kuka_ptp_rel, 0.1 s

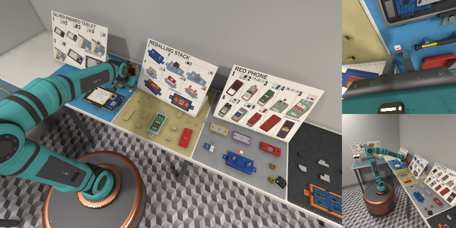R joints -17 -11 127 -3 42 6, 570 152 22, 36 8 -93, -22 98 0, 22. Camera 108 -433 780, 49 29 -82, 58 -81 6

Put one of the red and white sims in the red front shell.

; hold
